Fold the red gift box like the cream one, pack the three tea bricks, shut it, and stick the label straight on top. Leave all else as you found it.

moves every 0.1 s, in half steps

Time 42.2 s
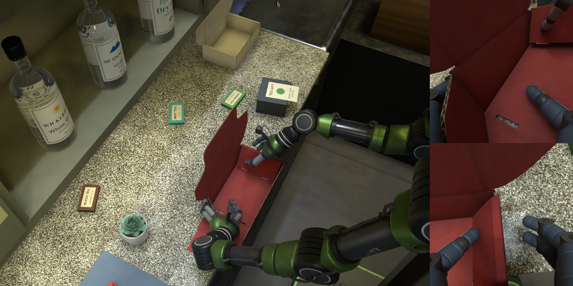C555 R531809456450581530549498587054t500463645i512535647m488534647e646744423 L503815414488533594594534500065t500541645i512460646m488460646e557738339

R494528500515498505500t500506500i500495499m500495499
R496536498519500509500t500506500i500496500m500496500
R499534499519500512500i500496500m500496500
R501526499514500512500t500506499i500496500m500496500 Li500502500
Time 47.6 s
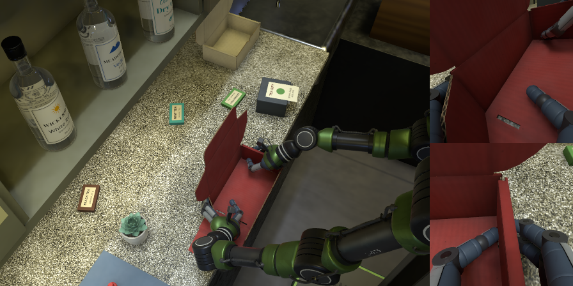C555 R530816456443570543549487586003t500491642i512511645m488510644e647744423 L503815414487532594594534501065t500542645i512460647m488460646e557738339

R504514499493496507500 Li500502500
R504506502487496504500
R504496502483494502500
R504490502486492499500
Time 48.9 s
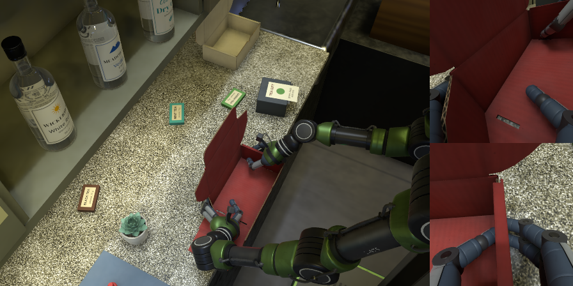C555 R530815456444575535547495588003t500490642i512511644m488510645e646744423 L503815414489533594594533500065t500542646i512460647m488460646e557738339

R500492497496496501500t500512495i500491497m500490496
R502480496494496497500t500504499i500496499m500496499
R502464496492496494500t500499500i500500499m500500499 L504516499
R503446494491498487500t500498499i500501499m500501499
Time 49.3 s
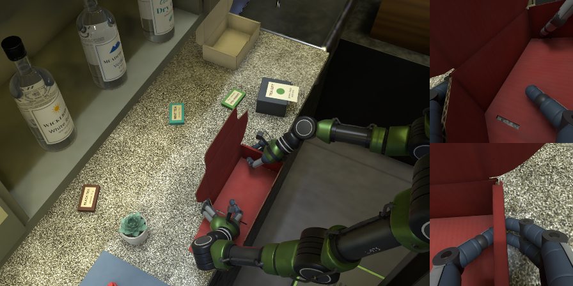C555 R530813456444577531545497589006t500489643i512513646m488512646e646744423 L503815414489533594594534499064t500541646i512460646m488460646e557738339

R506436495489498483500t500501499i500498499m500498499
R512440492492498483500t500500499i500498499m500499499 Lt500509500i500500501
R514448492495498486500t500495500i500503499m500504499
R516454488496496487500t500487502i500510500m500511500
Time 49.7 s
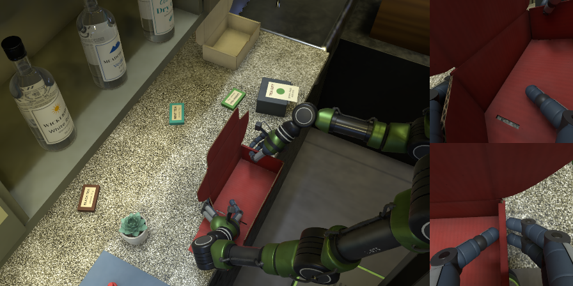C555 R532802455451583526544497590010t500488642i512514645m488514645e646744423 L503815414489533594594534499065t500541646i512460646m488460646e557738339

R515458486496496487500t500491503i500507501m500509501 Lt500510499
R508468479496494487500t500489502i500510501m500511501
R499480469498492486500t500493501i500506501m500506501
R488490457498490486500t500491501i500508501m500507501
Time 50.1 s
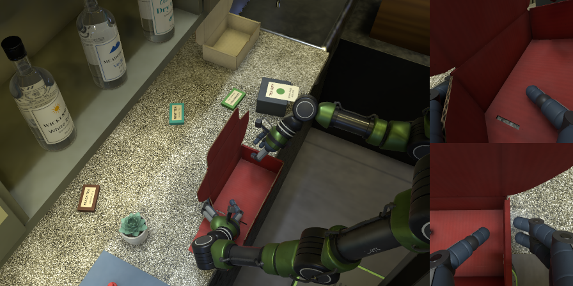C555 R534796452456587524541496591031t500476645i512524646m488525646e645744424 L503815414488533594594534500065t500541645i512460647m488460646e557738339

R482498448499488484500t500495501
R480502445499486484500t500493500i500507500m500506500
R480508445499486487500t500496500i500504500m500504500
R482524454498490489500t500494500i500506500m500506500 Lt500509501
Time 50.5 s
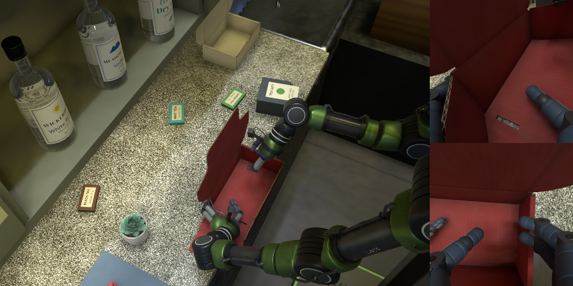C555 R530796442463591520532492594048t500467645i512532647m488532647e640744425 L503815414488533594594534500065t500542645i512460647m488460646e558738339

R485540463496496490500i500504500m500504500
R488560473495500491500t500494500i500506500m500506500
R490572480495502494500t500496500i500504500m500504500
R492574486496504496500t500496500i500505500m500505500
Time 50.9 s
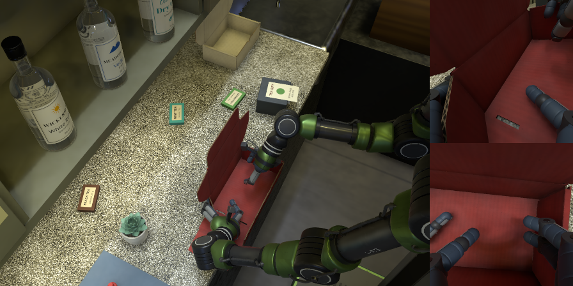C555 R528806436468593517531493595059t500461645i512537647m488537647e635744426 L503815414489533594594534500065t500541645i512460647m488460646e558738339

R495568488i500503500m500503500 Lt500513500i500497500m500497500
R497558494499502499500 L503508497
R500548497 L499500496t500515500i500495500m500496501
R501530499 L498492491t500517499i500494499m500496500
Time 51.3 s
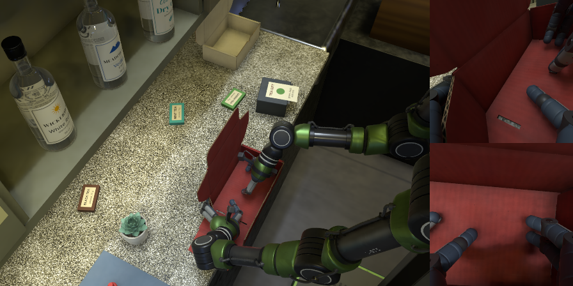C555 R527816434470594516532494595063t500460645i512540647m488540647e632744427 L503814414488533593594534500070t500544646i512457647m488457646e558738339

L498484483t500516499i500494500
R504518502t500498501 L492478464t500513498m500496500
Rt500497501 L484472444t500506499i500496500m500495500
L479468433499498501500t500496500
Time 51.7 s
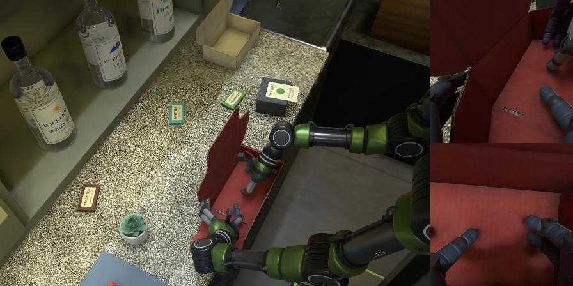C555 R526816434469594516532495595063t500460645i512540647m488541646e632744427 L502811408488534593593536499092t500560644i512451647m488452647e562740336

L476468432497496497500t500494501i500497500m500495500
Rt500496502 L469468439490488493500t500494501m500497500
L464468449482480486500t500498501i500497500m500496500
Rt500495502 L458468454477474483500
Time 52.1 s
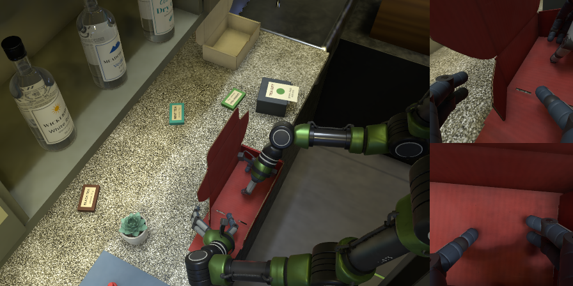C555 R526816434469594515532495595063t500461645i512540647m488541646e632744427 L497806398485538591594533502089t500555645i512449647m488448647e566741332

Rm500499501 L455468460474472480500t500502500i500496500m500496500
Rt500494501 L454468461475470479500
L452468460475470479500t500503500i500496500m500497500
Rt500494501 L452468460475470479500t500503500
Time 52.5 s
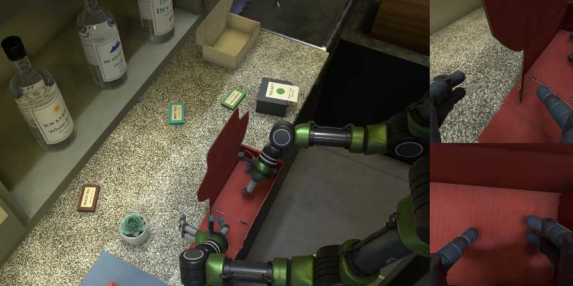C555 R527816434469594515532495595063t500460646i512540647m488540646e632744427 L488800389474556578596521517095t500556646i512444647m488444647e568742331

L455470463475474482500
Rm500500501 L469480475484482488500m500499500
Rt500493501
hold
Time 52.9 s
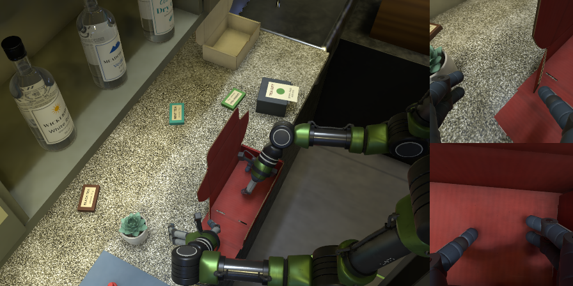C555 R527816434469594515532495595063t500460646i512540647m488540647e632744427 L482796384470567568595516526098t500558646i512443647m488443647e566741330

L500500500
hold
Rt500492501m500501501 L497504503
L474522516497498497500
L451542532495496494500
